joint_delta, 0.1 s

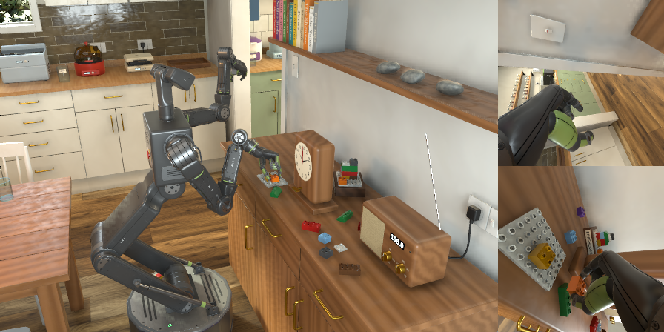R joints 26 -11 -23 131 -49 -115 -26, 422 -194 59, 7 -58 -81, 100 2 7, 16, tips 15 25 124, 15 66 126, 7 45 63, -10 43 56, -22 42 51. L joints 80 24 12 87 -23 -115 -55, 481 540 304, -8 61 -79, -99 -12 1, 26, tips 15 -18 124, 15 -75 126, 7 -43 74, -10 -40 66, -22 -39 59. Torso joints 331. Base. Camera -191 -1800 888, 27 87 -41, 95 -31 -2

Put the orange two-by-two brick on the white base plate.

R501520505521569499486485t501514496i502485496m500500500r500499500l501499500 L500500500500500500500499t500500500i500500500m500500500r500500500l500500500 B500500500
